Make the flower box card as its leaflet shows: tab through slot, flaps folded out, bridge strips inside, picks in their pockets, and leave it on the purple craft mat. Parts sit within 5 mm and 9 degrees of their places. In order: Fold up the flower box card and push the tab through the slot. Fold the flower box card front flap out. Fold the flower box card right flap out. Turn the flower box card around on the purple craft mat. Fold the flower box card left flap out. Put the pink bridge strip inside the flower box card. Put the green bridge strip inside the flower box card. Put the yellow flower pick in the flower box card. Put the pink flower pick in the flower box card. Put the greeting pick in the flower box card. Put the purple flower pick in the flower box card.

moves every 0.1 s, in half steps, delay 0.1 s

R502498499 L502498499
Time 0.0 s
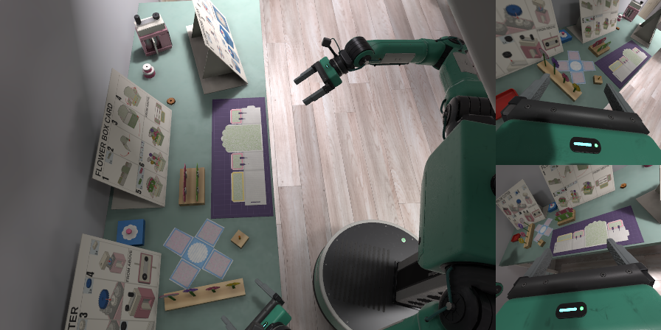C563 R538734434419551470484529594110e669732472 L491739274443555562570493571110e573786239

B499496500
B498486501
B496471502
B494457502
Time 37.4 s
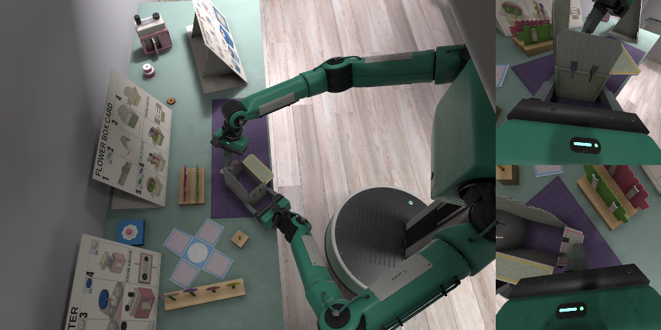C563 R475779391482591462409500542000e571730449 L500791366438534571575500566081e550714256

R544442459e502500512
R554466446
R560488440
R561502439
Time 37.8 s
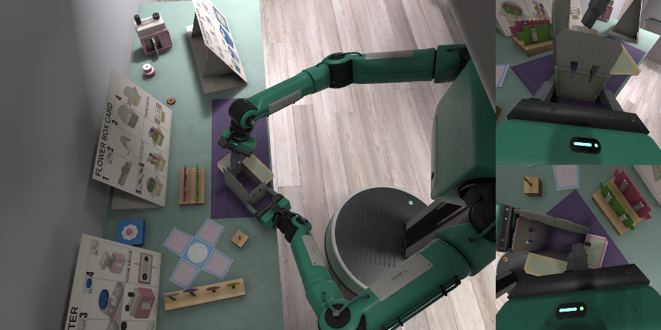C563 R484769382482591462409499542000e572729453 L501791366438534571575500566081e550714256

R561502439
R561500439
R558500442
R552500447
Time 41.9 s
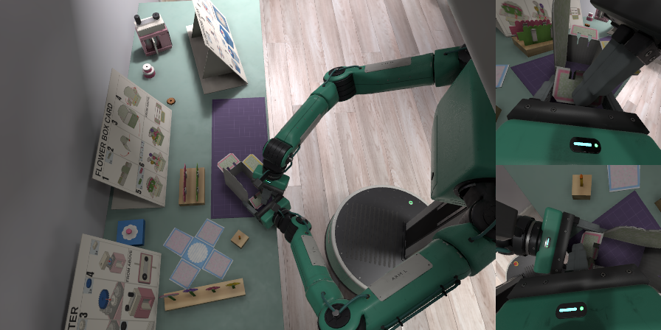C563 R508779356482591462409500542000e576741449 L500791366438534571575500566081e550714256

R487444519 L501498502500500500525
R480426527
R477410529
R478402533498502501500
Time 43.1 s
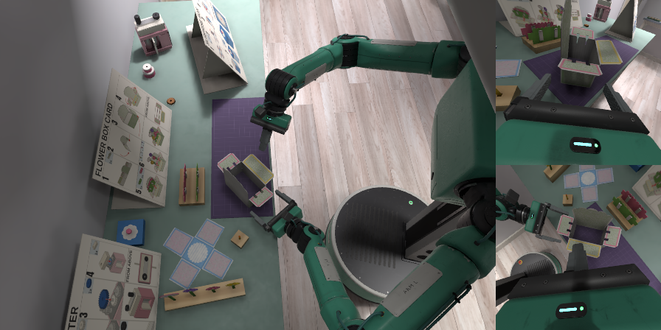C563 R506742386475583450409498542000e581730475 L509786357438535571575500566106e557710245

R529470595482500510500 L574448465481514487500e556454439
R529472595481498508500 L578444472479518487500e549440449
R529472595482498507500e539512538 L576444473477518485500e543430462
R527472589484500508500e564514556 L572446474479516484500e537426472
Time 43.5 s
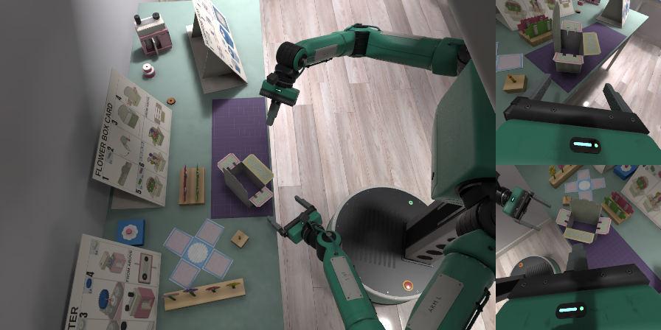C563 R513735408470573439409498542000e595734491 L526774347449550570582501558106e569700232

R527474584484500508500e564508556 L568452475480514485500e533426480
R521480560488500507500 L548464483487510490500e521444491
L523484494493506495500e504470502
R501498502 Le495490504
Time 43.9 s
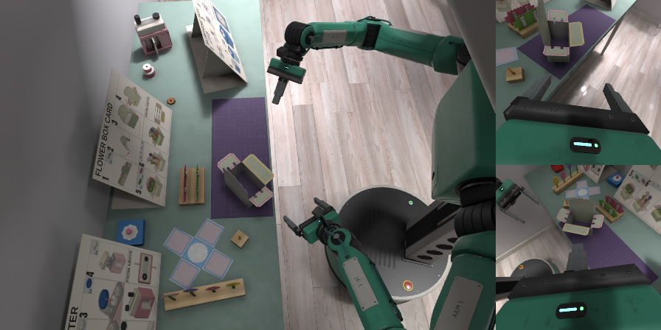C563 R518731422466565432409497542000e607736502 L537766343459561568586500551106e577687226

hold
hold
hold
R504498502
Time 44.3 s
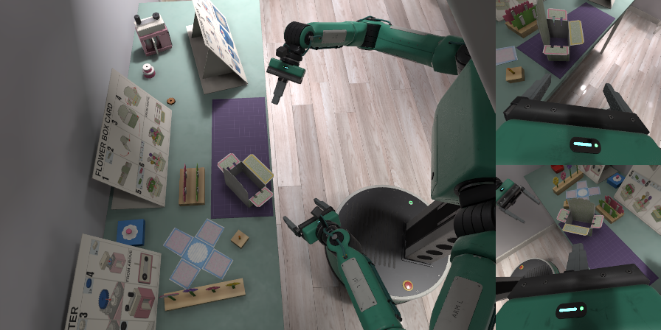C563 R517731422466565432409497542000e608736502 L537766343460562568587500550106e577686227

hold
R503500503
hold
hold
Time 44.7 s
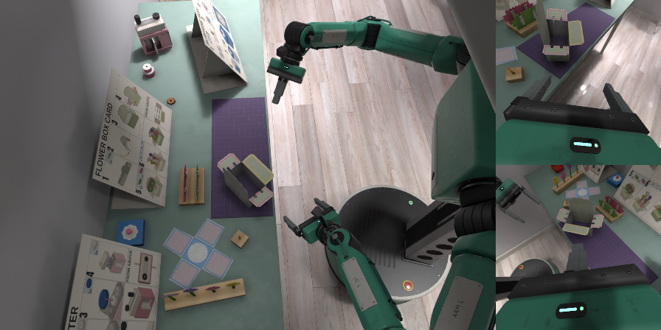C563 R517731422466565432409497542000e608736502 L537766343460562568586500550106e577686227

hold
B501499502
B507493510
B516483524
R500500503 B527473540
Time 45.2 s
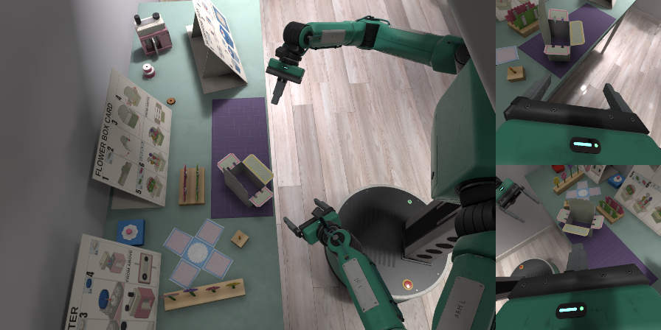C563 R516730421467565432409496541000e606736503 L537766342459561568586500552106e578686227

B536466552
B543460561
B545457565
B545458566
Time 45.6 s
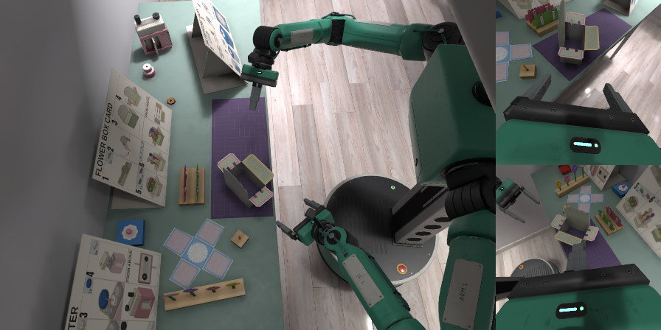C563 R496731415478565427403497526000e576736509 L529766341449562560576500564106e586686232

B542461561
B536466553
B527473541
B517483527
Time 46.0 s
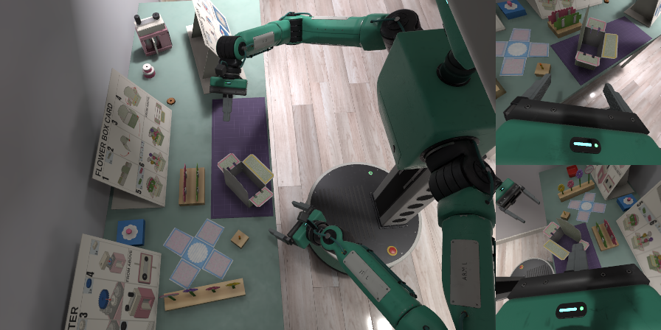C563 R477731405491565425400497509000e539736510 L522766337440562551565500576106e598686239

hold
hold
hold
L502498499
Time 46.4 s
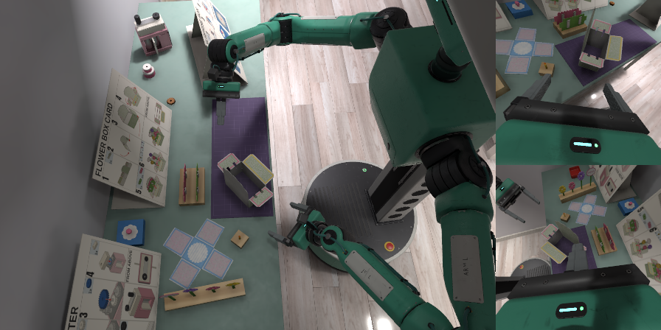C563 R475731402493565425400497506000e529736510 L522766336438562549562500578106e601686242

hold
hold
hold
hold
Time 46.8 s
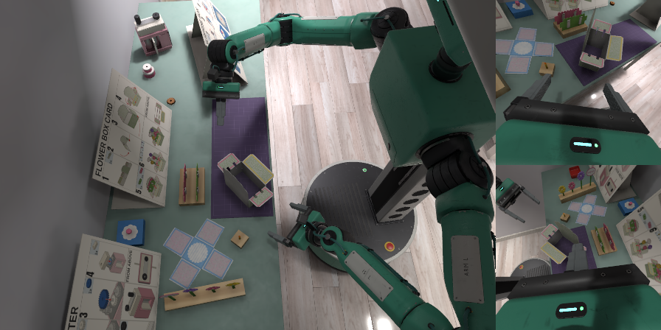C563 R474731402493565425400497506000e529736509 L521766336438562549562500578106e601686242

hold
hold
R496502501500500500510
R466522497500496500508
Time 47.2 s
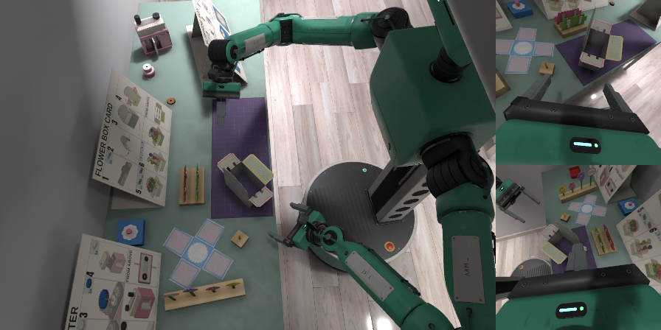C563 R474731402493565425400497506000e529736510 L521766336438562549562500578106e601686242

R436546491500494500507
R417560488500492500500
R413560489500492500512
R413558489500494500500
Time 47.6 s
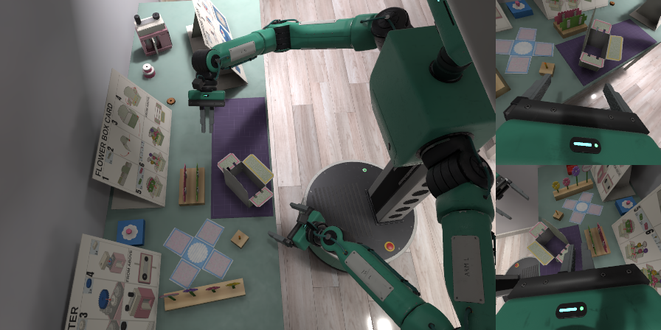C563 R460740400497565424400497501019e526738503 L521766336438562549562500578106e601686242

R416558489501494502507
R421562490501494502500
R433566491501494502500
R452574495
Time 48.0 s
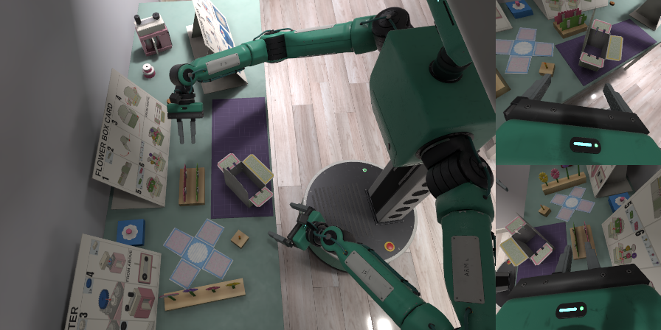C563 R445751398500565424400497497026e520737490 L521766336438562549562500578106e601686242

R470578499500498500500
R487580500
R497574500
R501548502
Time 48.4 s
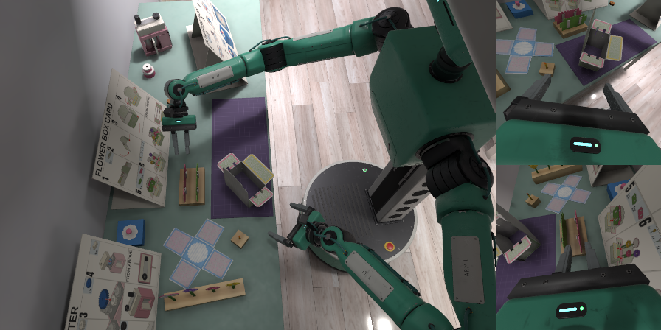C563 R437767397503565424400498495026e519739480 L521766336438562549562500578106e601686242

hold
hold
hold
hold
hold
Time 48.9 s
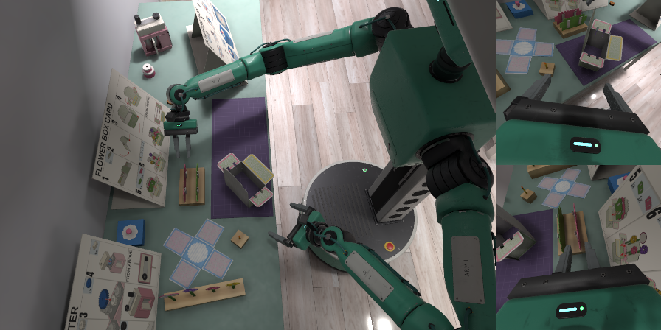C563 R437774397502565424400498495026e520741479 L521766335438562549562500578106e601686242

hold
R501496502
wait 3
R505510481
R505522459500500503500
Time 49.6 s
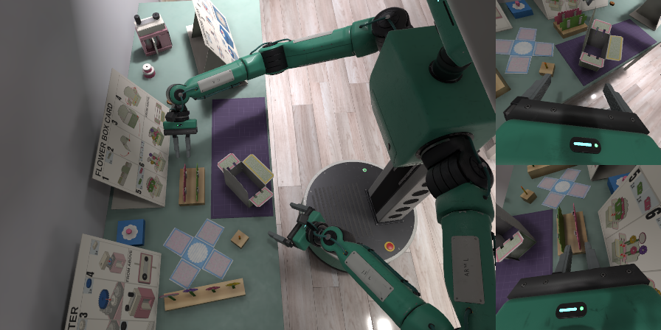C563 R437773397502565424400498495026e520741479 L521766335438562549562500578106e601686242

R506530451
R505528459
R503518479
hold
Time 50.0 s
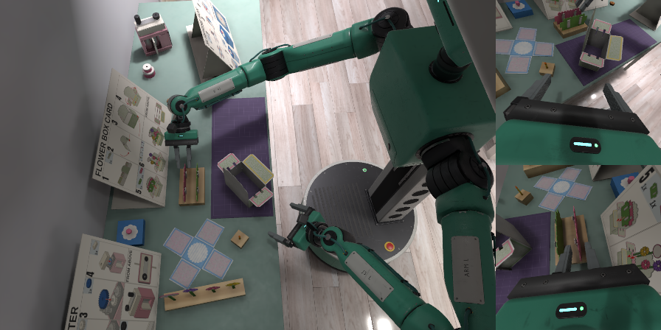C563 R437778389502565424400496495026e519743473 L521766335438562549562500578106e601686242

hold
R503496503500500500474
hold
hold
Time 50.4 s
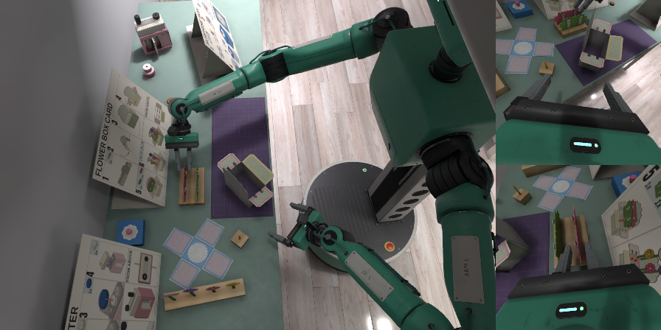C563 R437780387501565424400497495023e520743472 L521766336438562549562500578106e601686242

hold
R503496503
R503480503
R504458502
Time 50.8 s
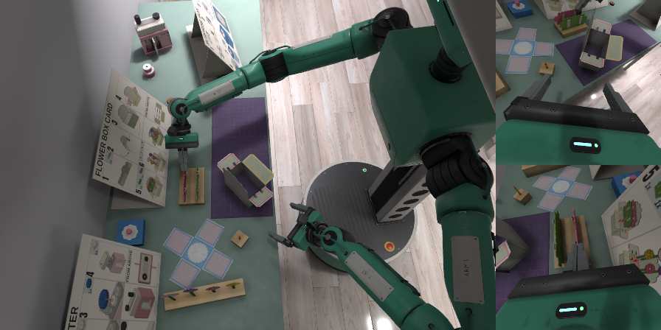C563 R437780387501565424400497495000e519743472 L521766335438562549562500578106e601686242

R508432501498496501500
R516418500500492500500
R532404497499484498500
R549400496500474497500e486468499
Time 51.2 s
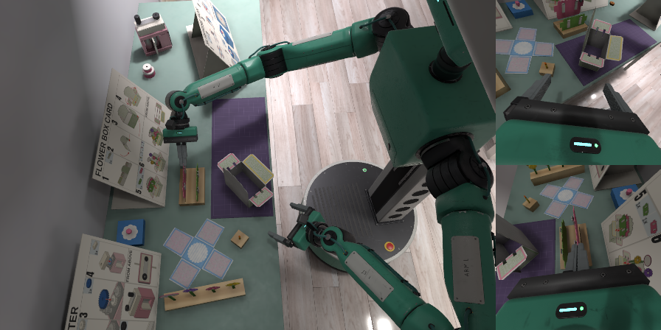C563 R439768387503565424400496492000e518739475 L521766335438562549562500578106e601686242

R563400495500470497500
R570404491499468498500
R580412491499468498500
R588420490500468497500
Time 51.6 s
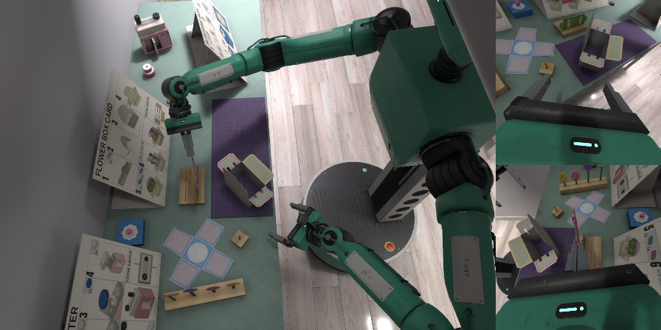C563 R451748385519565427404497473000e516733477 L521766335438562549562500578106e601686242

R598438490500464497500
R600460490500460497500
R593504491500460497500
R580546494500462497500
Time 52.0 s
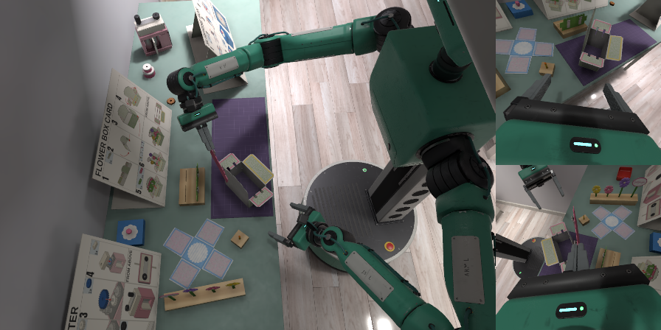C563 R470735383537566434413499450000e515731478 L521766335438562549562500578106e601686242

R559584496500472497500
R536596499502484499500
R517590502
R507570502500498500500
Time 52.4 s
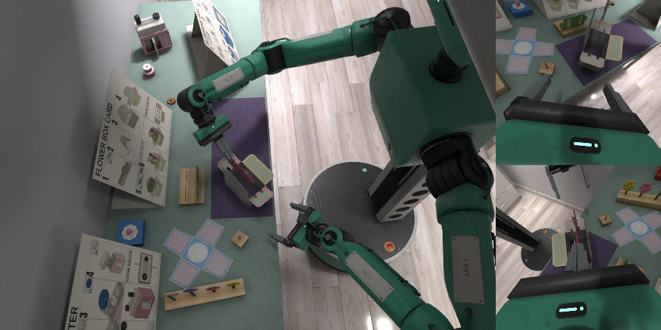C563 R482750381550566443425500434000e518738476 L521766335438562549562500578106e601686242

R504538502
hold
hold
hold
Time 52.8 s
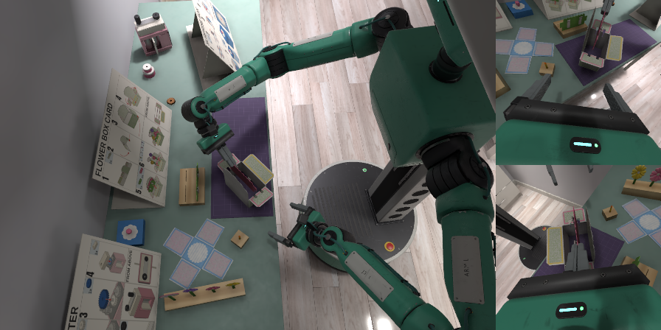C563 R482760381550566444425500433000e520742476 L521766335438562549562500578106e601686242

R499508498498500501500
R496520495
R497534497
R500540500
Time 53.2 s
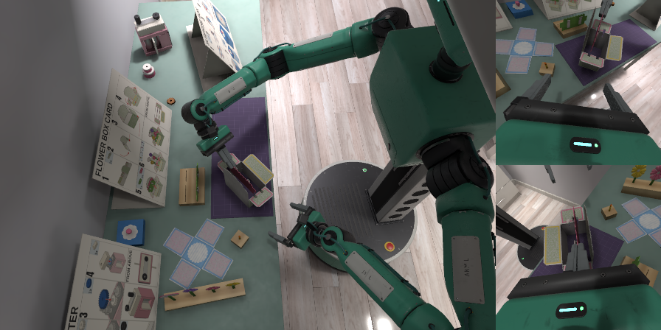C563 R482762381550566443425500433000e520743476 L521766335438562549562500578106e601686242

R503546503
R504544502
R504536502
R503528500
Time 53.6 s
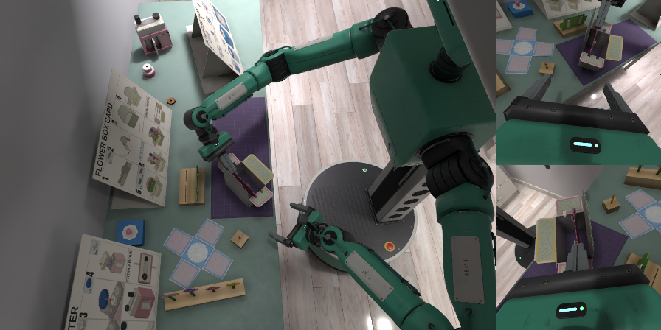C563 R482772380550565443425499433000e522746475 L521766335438562549562500578106e601686242

R501516502
hold
hold
R503498503498500501514
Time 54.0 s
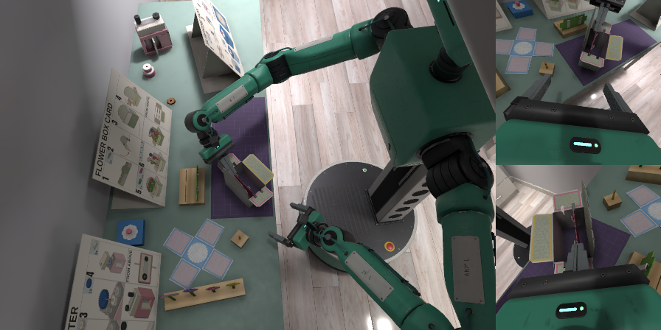C563 R482775380550565443425499433000e522748475 L521766335438562549562500578106e601686242

hold
hold
hold
R498494504
R488480517
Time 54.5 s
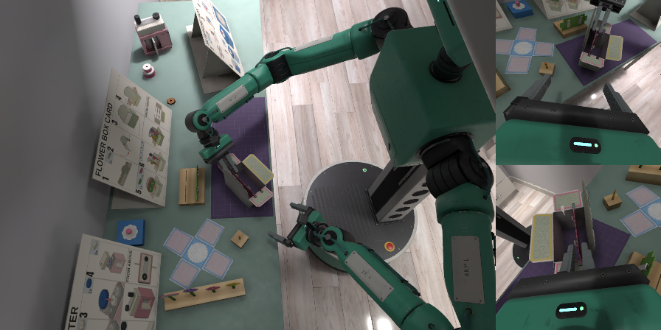C563 R482775380550565443425499433014e523748475 L521766335438562549562500578106e601686242

R477468529500502500500
R468462534500510500500
R463466533500518500500
R456472531500526500500e502496522
